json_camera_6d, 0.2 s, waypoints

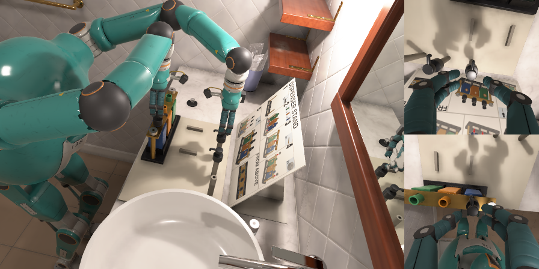R -137 -86 912, -12 73 68, -2 68 -73, 35, tips 0 -26 146, 12 26 147, -12 26 147. L 73 -31 950, -12 73 68, 8 -67 74, 42, tips 0 30 146, 12 -29 147, -12 -29 146. Base. Camera 773, 12 -73 -68
{"right": {"position": [-0.137, -0.086, 0.912], "rotation": [0.992, 0.106, 0.069, -0.022, 0.679, -0.734], "gripper": 0.035, "thumb": [0.000, -0.026, 0.146], "index": [0.012, 0.026, 0.147], "middle": [-0.012, 0.026, 0.147]}, "left": {"position": [0.073, -0.031, 0.950], "rotation": [-0.989, -0.143, -0.019, 0.083, -0.670, 0.737], "gripper": 0.042, "thumb": [0.000, 0.030, 0.146], "index": [0.012, -0.029, 0.147], "middle": [-0.012, -0.029, 0.146]}, "base": [0.000, 0.000, 0.000]}

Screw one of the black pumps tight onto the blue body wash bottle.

{"right": {"position": [-0.138, -0.086, 0.912], "rotation": [0.888, -0.223, 0.402, 0.443, 0.651, -0.617], "gripper": 0.034, "thumb": [0.000, -0.026, 0.145], "index": [0.012, 0.025, 0.147], "middle": [-0.012, 0.026, 0.147]}, "left": {"position": [0.073, -0.031, 0.950], "rotation": [-0.989, -0.143, -0.019, 0.083, -0.670, 0.738], "gripper": 0.042, "thumb": [0.000, 0.030, 0.146], "index": [0.012, -0.030, 0.147], "middle": [-0.012, -0.030, 0.146]}, "base": [0.000, 0.000, 0.000]}
